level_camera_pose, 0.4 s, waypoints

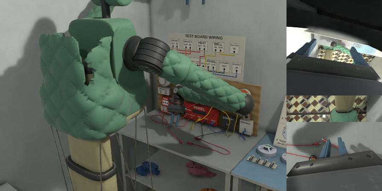R 147 811 1681, -25 83 -51, -90 0 44, 24. L 332 108 2016, 0 100 0, 76 0 -65, 110. Camera 921, -2 34 94, 100 6 0
R537703670475583449410500544024 L583527754500600500576500435110

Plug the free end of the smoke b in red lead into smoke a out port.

R540705669509582444401500485024
